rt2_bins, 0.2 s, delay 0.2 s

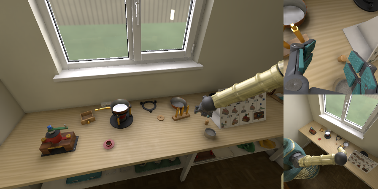R 722 -573 129, 49 -35 -80, -59 -81 0, 75. Base. Camera 137 -17 783, 79 -15 -59, -18 -98 0

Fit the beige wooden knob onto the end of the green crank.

0 125 114 123 129 128 124 84 128 128 128
